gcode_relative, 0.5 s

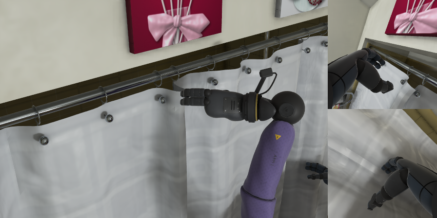R 450 -342 1357, 81 58 7, 58 -80 -14, 83, tips 17 -11 104, 26 92 107, 7 92 107. L 352 366 1930, 94 2 -33, -10 -94 -33, 51, tips 17 -7 106, 26 -74 107, 7 -74 107. Camera -247 895 2282, 73 -53 -42, -60 -80 -4

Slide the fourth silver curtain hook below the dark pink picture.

T1 G91 G1 X-10.0 Y-6.5 Z-14.3
T2 G91 G1 X0.8 Y0.0 Z-0.2 A0.0 B0.0 C0.0 S51.6
